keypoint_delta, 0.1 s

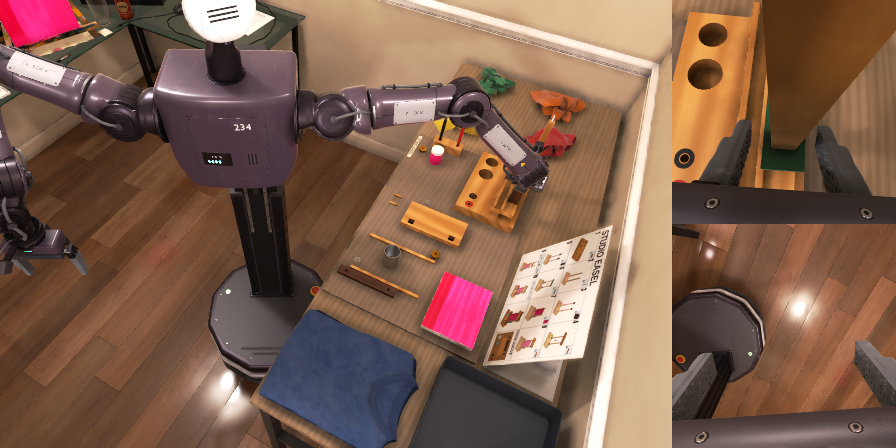R -604 906 547, 0 100 0, -100 0 -3, 110. L 625 1046 980, 31 78 55, 87 0 -50, 50. Base. Camera 2000, 3 80 61, 100 -3 0

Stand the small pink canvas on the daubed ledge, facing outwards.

R500500500500500500500500500 L495489490500500501500500500 B500500500
